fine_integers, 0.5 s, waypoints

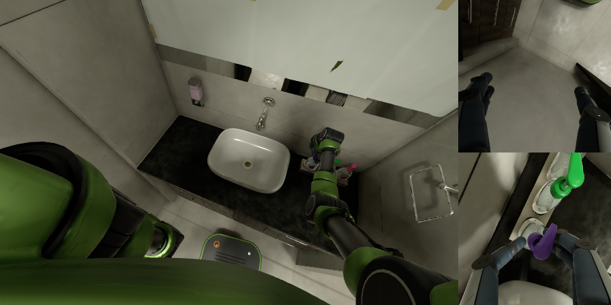R 673 -343 140, -10 -28 -96, -90 -38 21, 28, tips 0 -22 145, 12 22 146, -12 23 146. L 134 593 122, 7 19 -98, -98 -19 -10, 126, tips 0 75 145, 12 -74 147, -12 -74 146. Base. Camera 100 17 955, 51 13 -85, 24 -97 0
67324,-34287,14045,23916,-15451,963,2752,0,-2219,14490,1152,2154,14602,-1152,2331,14624,13381,59321,12178,-22879,18602,1019,12610,0,7518,14543,1152,-7421,14650,-1152,-7373,14648,0,0,0

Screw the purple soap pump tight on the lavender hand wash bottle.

67046,-34287,14008,29071,-1155,2963,3700,0,-2756,14488,1152,2588,14609,-1151,2648,14610,13381,59304,12199,-22882,18608,1025,12610,0,7519,14542,1152,-7446,14686,-1151,-7458,14646,5,8,1
